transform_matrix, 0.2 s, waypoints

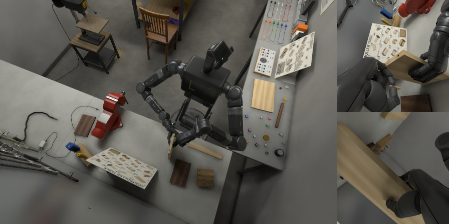R 479 14 163, 96 28 2, -28 95 -14, 9, tips 16 39 124, 21 64 124, 4 62 124, -12 60 121, -28 61 109. L 451 81 267, 29 10 -95, -57 82 -8, 0, tips 18 -36 106, 20 -53 108, 6 -44 67, -10 -41 60, -21 -40 54. Base. Camera 725 145 1380, -35 -21 -91, -51 86 -1
right matrix: 0.062 -0.276 0.959 0.479 -0.133 0.950 0.282 0.014 -0.989 -0.145 0.022 0.163; gripper: 0.009; thumb: 0.016 0.039 0.124; index: 0.021 0.064 0.124; middle: 0.004 0.062 0.124; ring: -0.012 0.060 0.121; little: -0.028 0.061 0.109
left matrix: -0.768 -0.573 0.286 0.451 -0.569 0.815 0.104 0.081 -0.293 -0.083 -0.952 0.267; gripper: 0.000; thumb: 0.018 -0.036 0.106; index: 0.020 -0.053 0.108; middle: 0.006 -0.044 0.067; ring: -0.010 -0.041 0.060; little: -0.021 -0.040 0.054
base: 0.000 0.000 0.000

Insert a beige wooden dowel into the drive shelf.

right matrix: 0.053 -0.276 0.960 0.478 -0.137 0.950 0.281 0.013 -0.989 -0.146 0.012 0.158; gripper: 0.000; thumb: 0.024 0.077 0.101; index: 0.020 0.037 0.113; middle: 0.005 0.053 0.121; ring: -0.012 0.055 0.120
left matrix: -0.845 -0.451 0.286 0.451 -0.455 0.889 0.056 0.039 -0.279 -0.083 -0.957 0.296; thumb: 0.018 -0.039 0.105; index: 0.020 -0.050 0.107; ring: -0.010 -0.041 0.059
